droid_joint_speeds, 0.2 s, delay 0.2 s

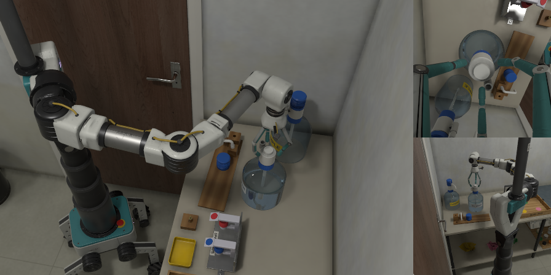R joints 86 40 -83 74 86 -93 -98, 691 -306 302, 0 1 -100, -67 74 1, 70, tips 0 -41 200, 36 21 200, -36 21 200. Torso joints 464. Base. Camera 191 -1153 1531, 19 61 -77, 95 -31 -1

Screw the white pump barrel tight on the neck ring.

[-0.07, 0.00, 0.02, -0.01, -0.05, 0.03, -1.24, 0.60, 0.000, 0.000, 0.000, 0.000, 0.000, 0.000, 0.000, 0.000, 0.000, 0.000, 0.000, 0.000, 0.00]
